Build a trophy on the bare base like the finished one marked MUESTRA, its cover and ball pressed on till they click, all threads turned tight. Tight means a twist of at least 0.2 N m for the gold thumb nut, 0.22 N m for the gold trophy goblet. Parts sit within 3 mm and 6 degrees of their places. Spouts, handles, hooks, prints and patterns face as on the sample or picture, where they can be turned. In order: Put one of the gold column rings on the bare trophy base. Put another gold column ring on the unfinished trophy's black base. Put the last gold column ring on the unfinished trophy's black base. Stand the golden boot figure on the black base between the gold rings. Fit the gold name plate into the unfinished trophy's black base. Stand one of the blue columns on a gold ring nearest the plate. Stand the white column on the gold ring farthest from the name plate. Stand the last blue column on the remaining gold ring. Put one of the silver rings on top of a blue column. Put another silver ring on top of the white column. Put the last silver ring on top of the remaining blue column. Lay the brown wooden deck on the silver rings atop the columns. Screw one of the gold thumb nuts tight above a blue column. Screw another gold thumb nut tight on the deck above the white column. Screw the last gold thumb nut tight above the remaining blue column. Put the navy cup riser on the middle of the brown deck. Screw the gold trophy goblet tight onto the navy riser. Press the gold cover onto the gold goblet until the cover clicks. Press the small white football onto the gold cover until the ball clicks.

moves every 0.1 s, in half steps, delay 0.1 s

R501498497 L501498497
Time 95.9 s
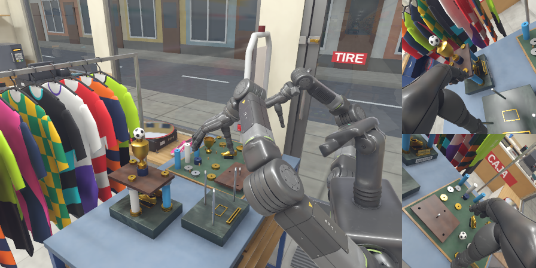C524 R573606516500600500405500532096t515488623i521606624m504606625r487607622l472604602e661600519 L511601449500600500595500468096t515512623i521394624m504394625r487393622l472396602e537583367

R503492497 L503492497
R505482496e505486497 L505482496e493502510
R505468496501500502500e511468495 L505468496501500502500e491498513
R505454496e515450493 L505454496e493486514
R505446496e514440491 L505446496e500476515
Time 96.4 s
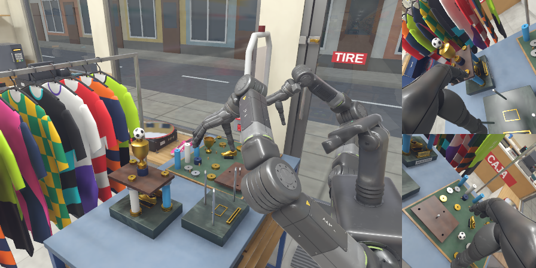C524 R574600516499600500405499532096t515488623i521606624m504606625r487607622l472604602e662594518 L512595449499600500595501468096t515512623i521394624m504394625r487393622l472396602e536582369

R503438497e510432489 L505438496e507470519
R501440497e508434490 L501442497e508468518
R499446498e507440492 L499448498e509466514
R499452498e508444494 L499454498e507466510
R499454498e506446495 L499454498e507466510
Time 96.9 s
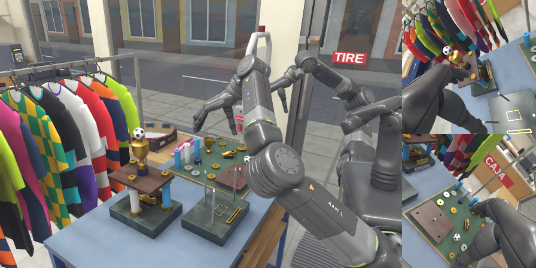C524 R574587516499600500405499532096t515488623i521606624m504606625r487607622l472604602e664578516 L513582449499600500595501468096t515512623i521394624m504394625r487393622l472396602e538574372

R498452496e506446495 L498452496e507466510
R498452496e505448497 L498454496e507466510
R498452496e505448497 L499454498e507466510
R499452498e503448497 L499452498e508464512
R497454499e503450497 L497454499e508466512
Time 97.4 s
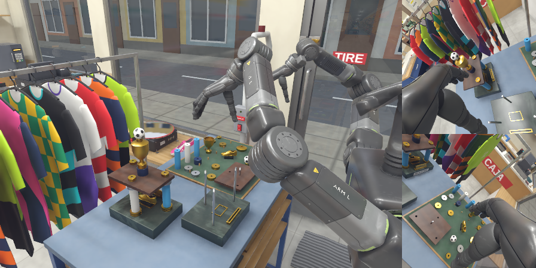C524 R574576516499600500405499532096t515488623i521606624m504606625r487607622l472604602e666565514 L512570449499600500595501468096t515512623i521394624m504394625r487393622l472396602e539565374

R497454499e503450497 L497456499e505468511
R497454499e502450499 L497458497e503468512
R498454496e502450499 L498456496e503470512
R498460496e501456502 L498460496e501474513
R498466496e502462504 L499468498e498480514
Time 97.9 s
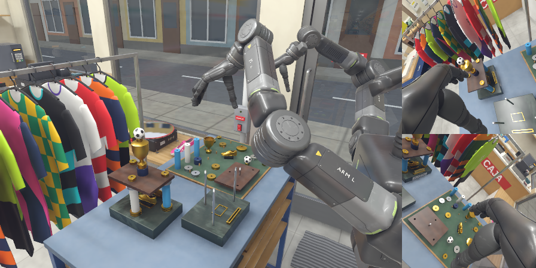C524 R573565516499600500405499532096t515488623i521606624m504606625r487607622l472604602e666552513 L512560449500600500595500468096t515512623i521394624m504394625r487393622l472396602e540558377

R499478498500500500500e501474506 L499480498e495492513
R499490498 L499492498499500498500e498504514
R499498498 Le502504508
hold
hold
